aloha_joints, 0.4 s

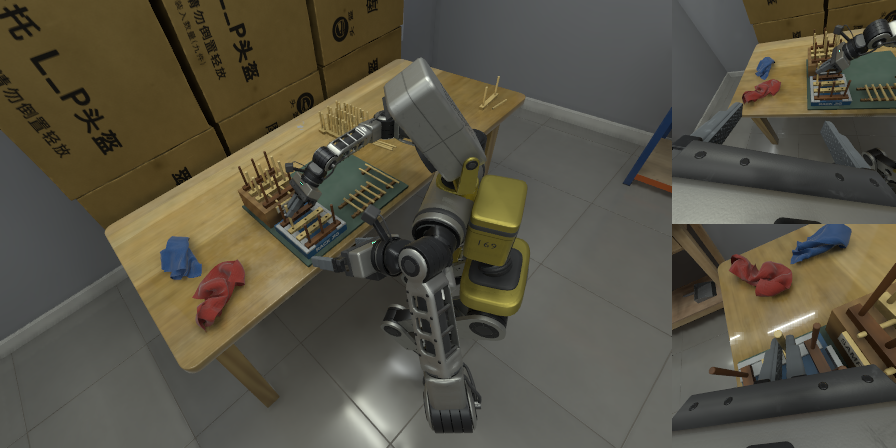R joints 88 17 -83 91 -110 50 24, 525 112 134, 42 63 -65, 83 -56 -1, 7. L joints 113 117 -31 136 -53 91 0, 205 335 347, 85 -16 -50, -37 -86 -36, 110. Torso joints 240. Base. Camera -46 695 912, 38 -56 -74, -89 -43 -13
[1.977, 2.040, -0.543, 2.381, -0.923, 1.582, -0.006, 1.00, 1.536, 0.293, -1.441, 1.594, -1.914, 0.876, 0.420, 0.07, 0.240, 0.000, 0.000, 0.000]

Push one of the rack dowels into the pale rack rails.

[1.977, 2.039, -0.542, 2.381, -0.923, 1.583, -0.005, 1.00, 1.526, 0.289, -1.451, 1.596, -1.936, 0.871, 0.427, 0.00, 0.240, 0.000, 0.000, 0.000]
